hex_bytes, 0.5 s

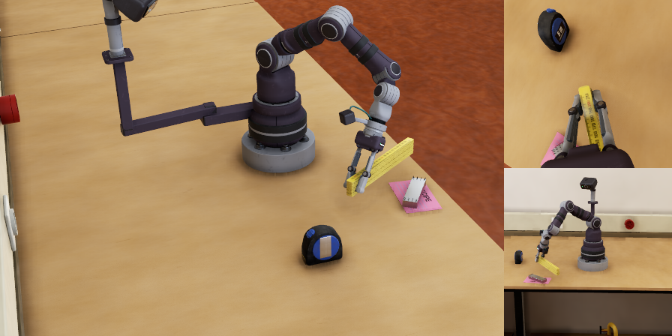R 167 863 1474, -37 83 -41, -75 -1 66, 16. Camera 929, -2 49 87, 100 5 0

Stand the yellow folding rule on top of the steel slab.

6E73E27D69E58044FDFDF
